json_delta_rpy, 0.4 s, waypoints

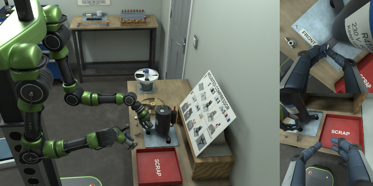R 462 -105 982, 68 19 -71, 27 -96 0, 23, tips 0 -20 145, 12 19 147, -12 19 147. L 568 112 879, 26 7 -96, 67 -73 13, 0, tips 0 8 145, 12 -6 147, -12 -8 147. Base. Camera 419 -1080 2017, 7 81 -59, 100 -8 1

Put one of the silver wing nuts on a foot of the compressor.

{"right": {"position": {"x": 0.0, "y": 0.0, "z": 0.1}, "thumb": {"thumb_x": 0.0, "thumb_y": -0.3, "thumb_z": 0.1}, "index": {"index_x": 0.0, "index_y": 0.3, "index_z": 0.4}, "middle": {"middle_x": 0.0, "middle_y": -0.5, "middle_z": -0.2}}, "left": {"position": {"x": -1.6, "y": -1.4, "z": -1.8}, "rotation": {"roll": -1.4, "pitch": -0.3, "yaw": -0.5}, "grip": 0.11, "thumb": {"thumb_x": 0.0, "thumb_y": 10.9, "thumb_z": 0.4}, "index": {"index_x": 0.0, "index_y": -9.8, "index_z": 0.1}, "middle": {"middle_x": 0.0, "middle_y": -8.8, "middle_z": 0.0}}, "base": {"forward": 0.0, "left": 0.1, "turn_left": 0.0}}
